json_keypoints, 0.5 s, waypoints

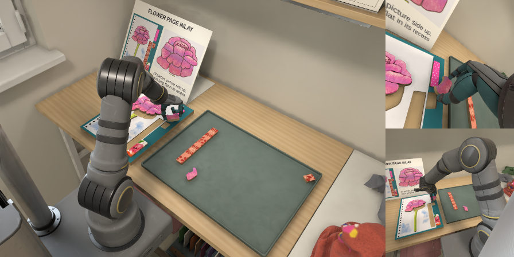R 474 173 54, -3 2 -100, 87 -49 -3, 29, tips 13 11 105, 12 67 106, 5 37 58. Base. Camera -141 -419 845, 55 44 -71, 64 -77 1
{"arm": {"points": [476.8, 171.5, 174.3, 452.3, 185.2, 55.1, 494.9, 161.5, 53.6], "thumb": [12.5, 10.6, 104.8], "index": [12.2, 67.3, 105.8], "middle": [5.1, 36.7, 58.5]}, "base": [0.0, 0.0, 0.000]}

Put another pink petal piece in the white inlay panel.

{"arm": {"points": [434.9, 280.3, 170.6, 426.6, 301.3, 51.5, 438.4, 269.2, 50.0], "thumb": [12.6, 14.2, 104.7], "index": [12.5, 63.8, 105.7], "middle": [5.1, 36.6, 59.1]}, "base": [0.2, -0.1, 0.000]}
